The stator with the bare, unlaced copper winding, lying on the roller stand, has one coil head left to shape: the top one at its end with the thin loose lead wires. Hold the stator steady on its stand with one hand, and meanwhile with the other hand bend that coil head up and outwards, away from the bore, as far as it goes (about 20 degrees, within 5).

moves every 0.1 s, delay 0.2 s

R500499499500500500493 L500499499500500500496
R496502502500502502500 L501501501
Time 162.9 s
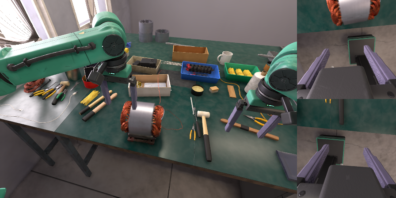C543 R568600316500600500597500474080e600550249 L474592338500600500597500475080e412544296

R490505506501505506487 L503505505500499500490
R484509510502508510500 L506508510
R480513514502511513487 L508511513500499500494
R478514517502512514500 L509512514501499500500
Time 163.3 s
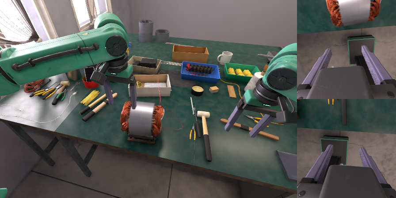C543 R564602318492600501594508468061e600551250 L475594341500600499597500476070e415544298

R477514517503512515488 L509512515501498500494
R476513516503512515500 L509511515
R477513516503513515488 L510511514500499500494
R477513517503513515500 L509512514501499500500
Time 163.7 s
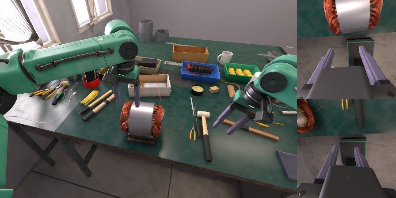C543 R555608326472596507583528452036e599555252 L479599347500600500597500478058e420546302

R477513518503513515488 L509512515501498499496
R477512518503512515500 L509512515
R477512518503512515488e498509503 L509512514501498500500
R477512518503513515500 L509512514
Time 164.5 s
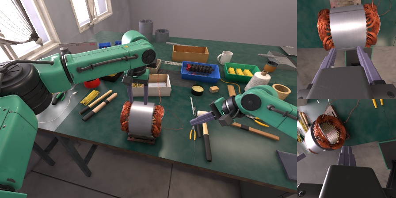C543 R536620342441575530541560431000e597565254 L487610360500600499598500482048e434550307

R479512518503513515500 L505507507
R480510517503512514500 L503503505501499499500
R482509515503511513500
R484508512503509511500
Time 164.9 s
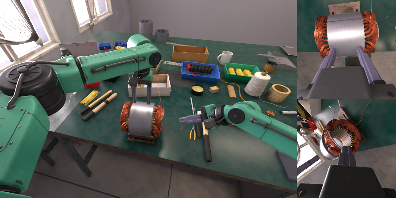C543 R527625350433560543515568428000e595572256 L489613364500600500599500483048e439551308

R488506509502508508500
R492503505501505505500
R497501502
R499500500501501501500
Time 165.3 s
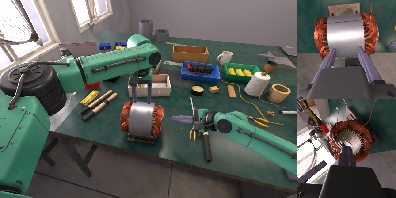C543 R522628355432551552498570429000e592576257 L490613365500600500599500483048e439551308

R500499499
hold
hold
hold
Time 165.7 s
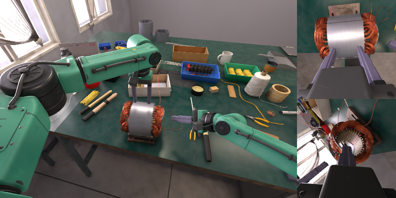C543 R522628355432550553497571430000e592576257 L490613365500600500599500483048e439551308

hold
R498498498 L499499498
L499499497
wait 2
R499500499
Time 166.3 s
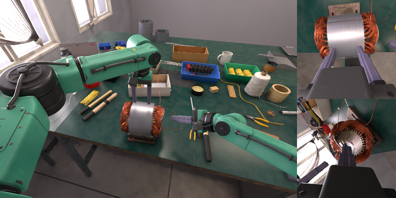C543 R522628355432550553497571430000e592576257 L489613364500600500599500483048e439551308

R496504502 L500503499
R491508505 L500506499
R486512509 L500510499
R483514512 L500512498
R481513513 L500513498
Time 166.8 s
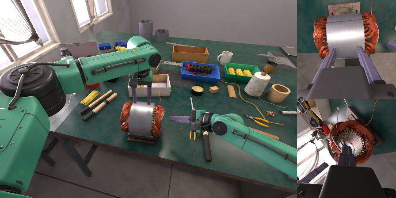C543 R520630356431550553497571430000e591577259 L489614364500600500599500483048e439552309

R481511513 L499513499
R484507510 L499510498
R489504506 L500506498
R495502503500500499500 L500505498500500501500
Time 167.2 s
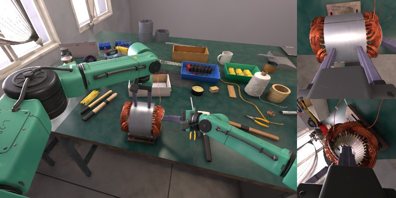C543 R512636363431550553497571430000e581582266 L490621364500600500599500483048e439555309

hold
R500500500500500500500
hold
hold
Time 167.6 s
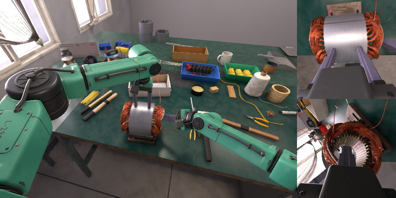C543 R510637364432550553498571430000e579583268 L490621365500600501599500483048e439555309

hold
hold
R500499500
R501499501
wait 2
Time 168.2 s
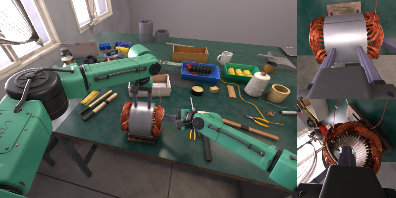C543 R510637365431550553498571430000e579583268 L490621365500600501599500483048e439555309

hold
R500497499 L500506498
R499494499 L500508498
R499492499
R500491500e503492502
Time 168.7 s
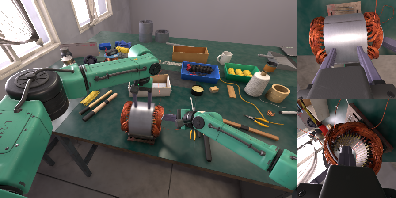C543 R510636365431550553498571430000e580582268 L490621365500600501599500483048e439555310

R500490501
R499487501
R499484501
R499483500
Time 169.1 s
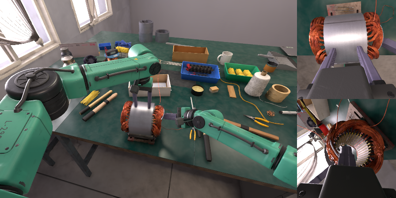C543 R509634364432551552498570429000e581579268 L490621365500600501599500483048e439555309

R499485499
R499487499
hold
hold
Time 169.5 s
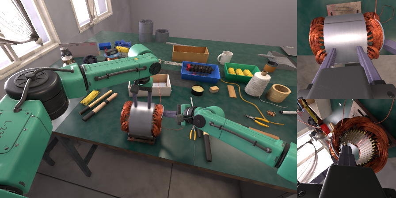C543 R509631364432551552498570429000e581578268 L490621364500600500599500483048e439555309

R501495498
R503500496
R509502492 L500505498
R516501486 L500501498500500500508
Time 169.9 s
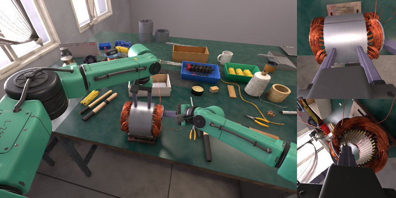C543 R509631364432551553498571429000e582578268 L490621364500600500599500483048e439555309

R525496480 L500490498
R528492477499500500532 L500478498500500501520
R530488474 L499466499e504485499
R531487472499499500540 L499461498500500500508e505482499
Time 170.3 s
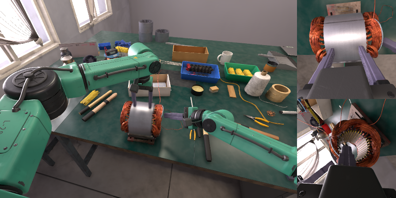C543 R518628358432550553497571430000e589577261 L490616364500600500599500483072e439553308

R530486472499499500540 L500460498
R528486475499499500540 L500464498
R522488480 L500472499
R515492485 L499480499
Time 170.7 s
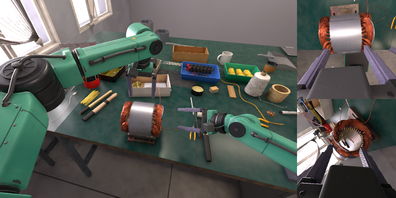C543 R531621348431549554497572430080e599573249 L490601364500600500599500483080e440546308

R507497491 L499489499
hold
hold
hold
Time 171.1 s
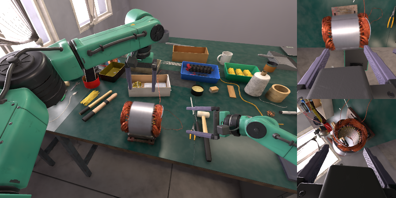C543 R535619344431550553497571430080e601571244 L490595364500600500599500483080e441545308

hold
hold
L499499499
R499500498
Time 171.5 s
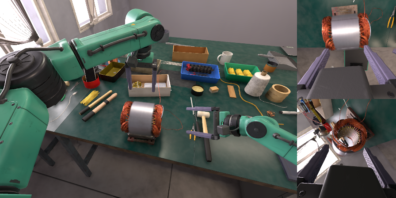C543 R535619344431550553498571430080e601572244 L490596364500600500599500483080e441545308

hold
hold
hold
hold
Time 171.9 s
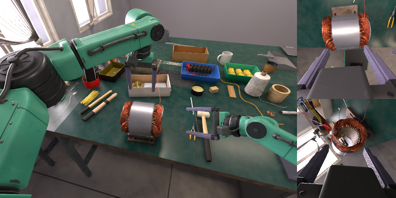C543 R535619344431550552498571430080e601572244 L490596364500600500599500483080e441545308

done
